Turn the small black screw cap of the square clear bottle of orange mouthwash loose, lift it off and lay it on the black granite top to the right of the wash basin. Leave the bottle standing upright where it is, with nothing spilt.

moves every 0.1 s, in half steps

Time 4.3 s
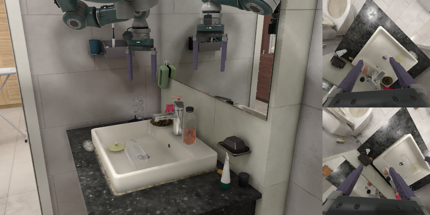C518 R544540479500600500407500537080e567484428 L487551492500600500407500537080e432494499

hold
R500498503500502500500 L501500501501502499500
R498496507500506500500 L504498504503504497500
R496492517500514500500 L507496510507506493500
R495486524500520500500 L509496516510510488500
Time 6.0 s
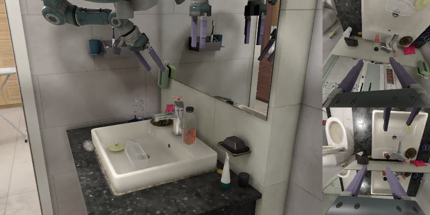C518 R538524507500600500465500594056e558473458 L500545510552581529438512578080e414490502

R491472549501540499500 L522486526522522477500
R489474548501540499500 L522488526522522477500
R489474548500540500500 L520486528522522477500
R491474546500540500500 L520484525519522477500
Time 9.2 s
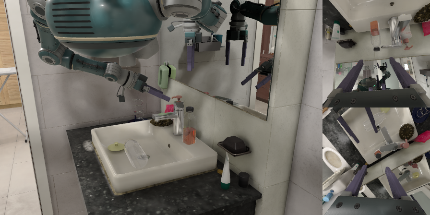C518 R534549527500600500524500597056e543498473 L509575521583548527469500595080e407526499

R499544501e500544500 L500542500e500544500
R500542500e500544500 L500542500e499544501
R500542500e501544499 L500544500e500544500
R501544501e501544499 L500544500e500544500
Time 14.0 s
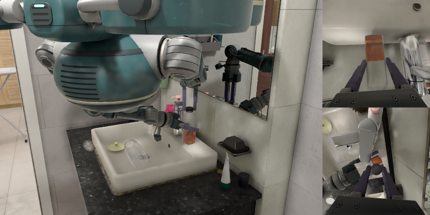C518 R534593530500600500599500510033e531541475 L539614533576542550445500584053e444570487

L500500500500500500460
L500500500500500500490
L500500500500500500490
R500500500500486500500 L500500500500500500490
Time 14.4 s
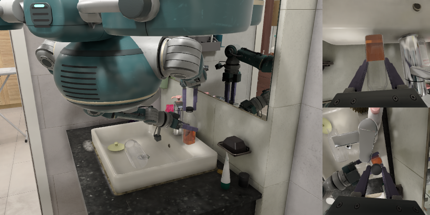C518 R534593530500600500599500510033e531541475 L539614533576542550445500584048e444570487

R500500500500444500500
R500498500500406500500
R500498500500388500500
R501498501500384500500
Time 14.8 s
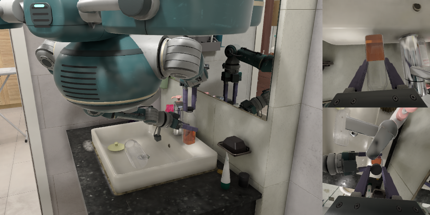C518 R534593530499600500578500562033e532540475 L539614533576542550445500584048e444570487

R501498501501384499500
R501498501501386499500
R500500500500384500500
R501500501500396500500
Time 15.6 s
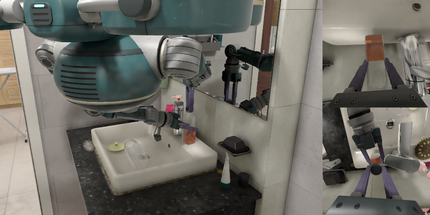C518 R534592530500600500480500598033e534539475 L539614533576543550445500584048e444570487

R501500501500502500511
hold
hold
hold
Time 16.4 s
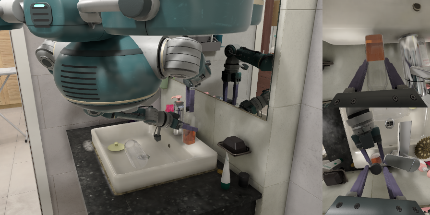C518 R535592530500600500483500599044e533539475 L539614533576542550445500584048e444570487

R499500499500594500500
R499500499500614500500
R500500500500616500500
R500500500500618500500e499504499
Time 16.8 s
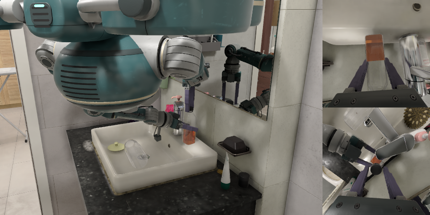C518 R535592530500600500554500584044e532540476 L539614533576542550445500584048e444570487

R500500500500616500500
R501500501501618499500
R499500501500602500500
R500500500500560500500
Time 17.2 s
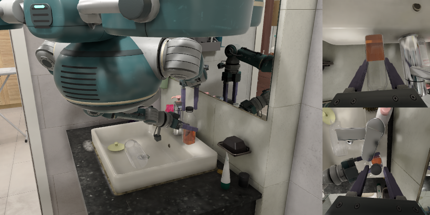C518 R534592530500600500598500519044e531540476 L539614533576542550445500584048e443570487

R500500500500520500500
hold
R500500500500500500460
R500500500500500500460
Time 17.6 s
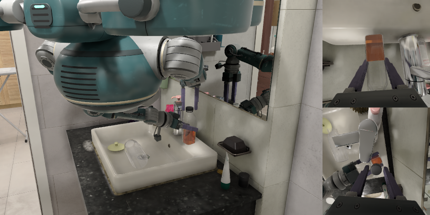C518 R534592531500600500599500510044e531541476 L539614533576543550445500584048e443570487

R500500500500500500460
hold
hold
R500500500500500500463
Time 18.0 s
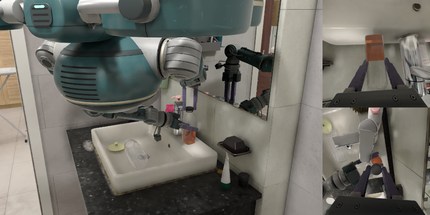C518 R534592530500600500599500510033e531540476 L539614533576543550445500584048e443570487

hold
hold
R500500500500486500500
R500500500500444500500
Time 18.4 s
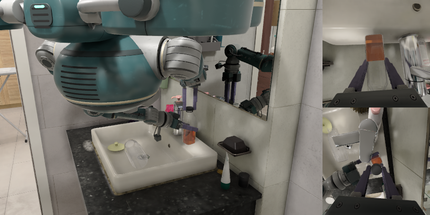C518 R534592531500600500599500514032e531540476 L539614533576543550445500584048e443570487

R500500500500406500500
R501500499500388500500
R501500499500384500500
R501500499500384500500
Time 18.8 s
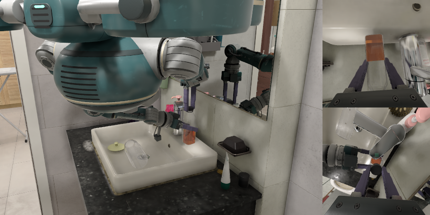C518 R534592530499600500564500577032e532540475 L539614533576543550445500584048e444570488

R500500500501384499500
R500500500501384499500
R501500501500396500511
R501500501500438500500
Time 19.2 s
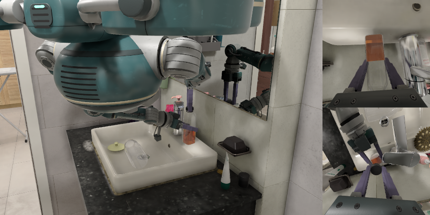C518 R534592530500600500498500600032e534539475 L539614533576543550445500584048e444570488

hold
hold
R500500500500514500500
R500500500500556500500
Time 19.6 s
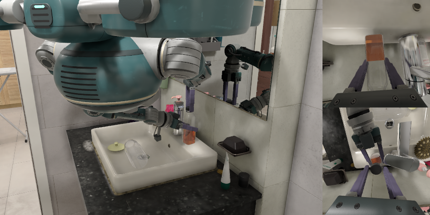C518 R535592530500600500483500599043e534539475 L539614533576542550445500584048e443570487

R500500500500594500500
R500500500500612500500e497502500
R500500500500616500500
R500500500500618500500
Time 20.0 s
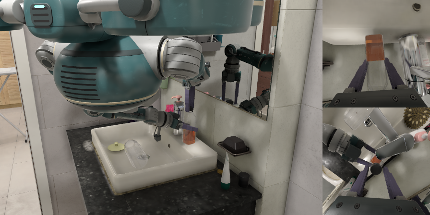C518 R535592531500600500554500584043e533540475 L539614533576543550445500584048e443570487

R499502499500616500500
R500500500500616500500
R500500500500604500500
R500500500500562500500
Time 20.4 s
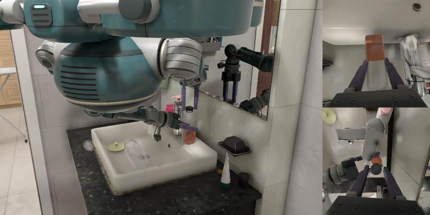C518 R535592530499600500598501520043e531541476 L539614533576542550445500584048e443570487

hold
hold
R500500500500500500460
R500500500500500500460
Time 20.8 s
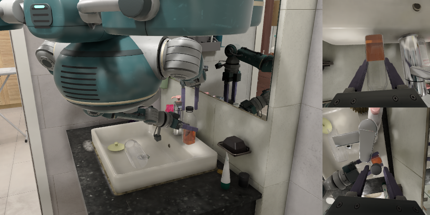C518 R535592530500600500599500510043e530541476 L539614533576542550445500584048e443570487

R500500500500500500460
hold
R500500500500500500462
hold
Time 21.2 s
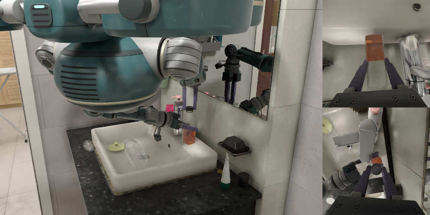C518 R535592530500600500599500510032e530541476 L539614533576543550445500584048e443570488

R500500500500486500500
R500500500500444500500
R500500500500406500500
R500500500500388500500
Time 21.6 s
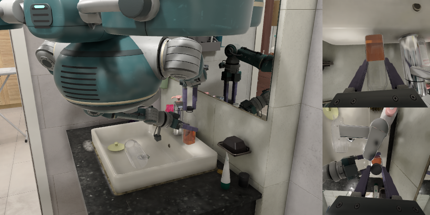C518 R534592530499600500589500545032e531540476 L539614533576543550445500584048e443570488

R500500500501386499500
R500500500501384499500
R500500500500384500500
R501500501500384500500e513490499
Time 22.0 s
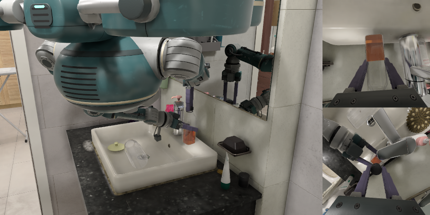C518 R534592530500600500527500596032e533540475 L539614533576543550445500584048e443570487

R501500501500398500500
R501496501500432500500
R500494500500468500500
R500494500501490499500
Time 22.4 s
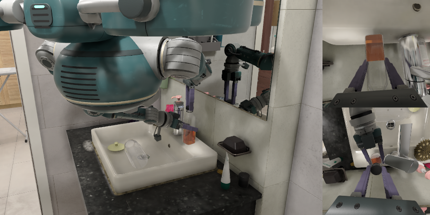C518 R534591531500600500476500597032e534538475 L539614533576543550445500584048e444570488

hold
hold
R501494499
R501486499 L500500500500500500532
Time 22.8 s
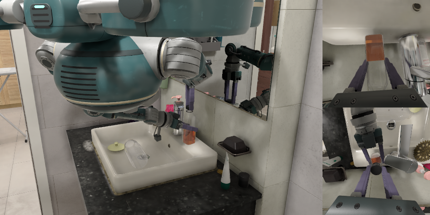C518 R534590530500600500475500597032e535539475 L539614533576542550445500584048e443570487

R502478493
R504474483
R510486458
R518498434e560546453
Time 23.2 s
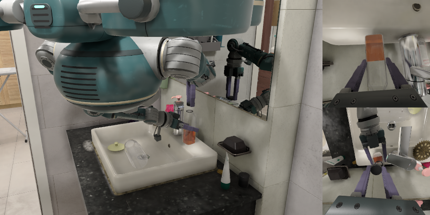C518 R536586527500600501475499597032e538542473 L539614533576543550445500584062e443570488

R522516412e581546434
R517530400e583540421
R506550400e570536417
R496566406e557526420 L499500499
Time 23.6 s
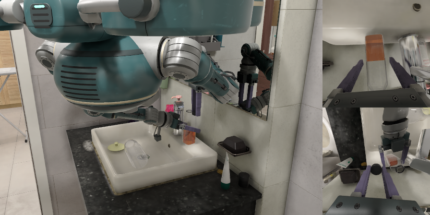C518 R539591508501600502475499597032e554551457 L539614533576543550445500584080e444570488

R487578414e549516426 L493500495
R481584423e533520432 L482500489
R479586427 L464498479
R479588427 L446496468
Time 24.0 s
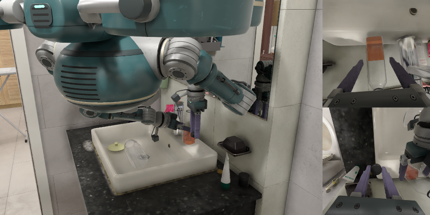C518 R536608491501600501475499597032e561556442 L535614531576543550445500584080e438572487

R479584430499500501500 L429492464500512503500
R479584430 L418488467497524506500
R480586434 L418486475495528507500
R483586434 L429486481495528507500
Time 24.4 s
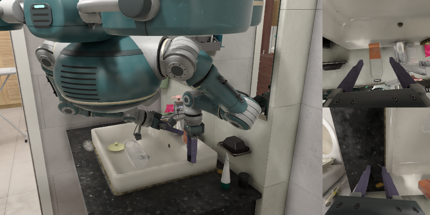C518 R531626477500600500475500597032e561561430 L519612524580546539456500590080e418569493

R485588446 L450488489497522506500
R490588463 L466492496497514503500
R495576480 L485496498500508500500
R499558493
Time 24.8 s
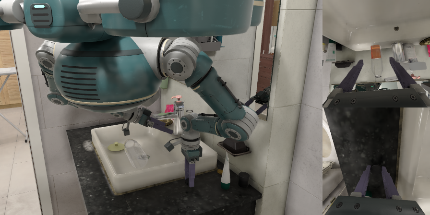C518 R529644468500600500475500597032e557566424 L511610522582549529467500594080e410562498

R500538500
R500524500
R500510500
R500506500
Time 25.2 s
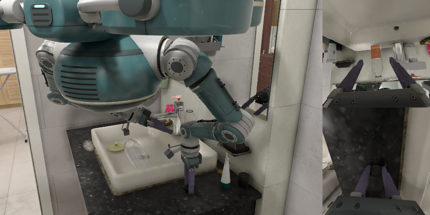C518 R529649468500600500475500597032e555568424 L511610522583548529467500594080e410562498

hold
hold
R500506500500500500521
hold
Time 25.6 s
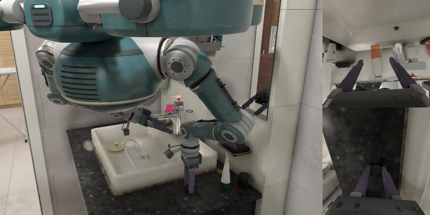C518 R529649468500600500475500597032e555568424 L511610522583548529467500594080e410562498

hold
hold
hold
hold
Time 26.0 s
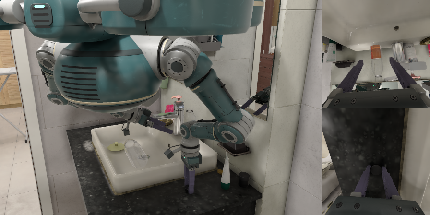C518 R529649468500600500475500597032e555568424 L511610522583548529467500594080e410562498

hold
hold
hold
R497506514
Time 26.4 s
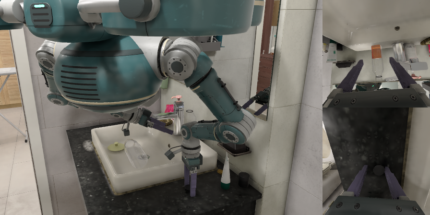C518 R529649466500600499475501597051e555567423 L511610522583548529467500594080e410562498

R496504517
R496498517
R496486517
R500466503
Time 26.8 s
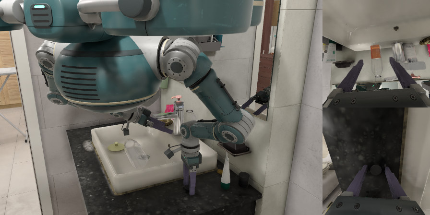C518 R529648468500600500475500597053e555568424 L511610523583548529467500594080e410562498

R503446497
R501432499
R500430500
R499438499
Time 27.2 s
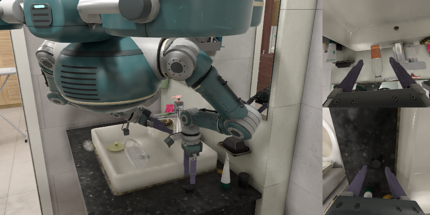C518 R529635468500600500475500597053e559564423 L511610522583548529467500594080e409562498

R500450500
R500466500
R500482500
R500492500
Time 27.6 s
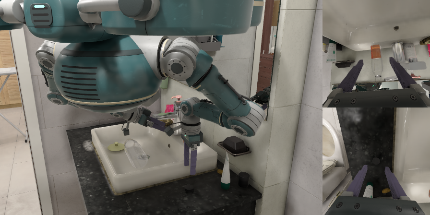C518 R529628468500600500475500597053e561562423 L511610522583548529467500594080e409562498

hold
hold
hold
hold
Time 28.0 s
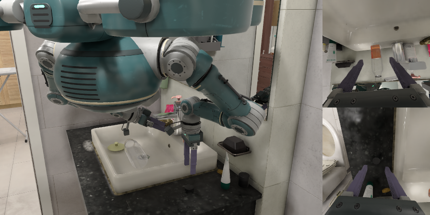C518 R529627468500600500475500597053e561562423 L511610522583548529467500594080e410562498

hold
hold
hold
hold
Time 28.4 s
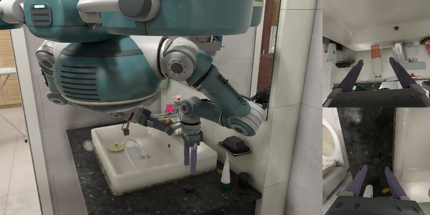C518 R529627468500600500475500597053e561562423 L511610522583548529467500594080e410562498

hold
hold
hold
hold
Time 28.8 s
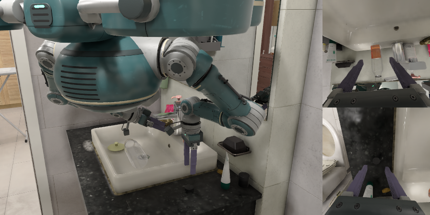C518 R529627468500600500475500597053e561562423 L511610522583548529467500594080e410562498

hold
hold
hold
hold
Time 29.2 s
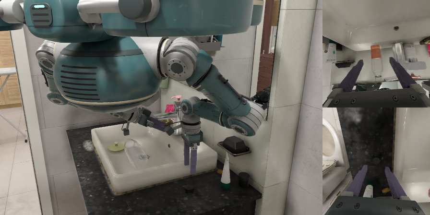C518 R529627468500600500475500597053e561562423 L511610522583548529467500594080e410562498

done
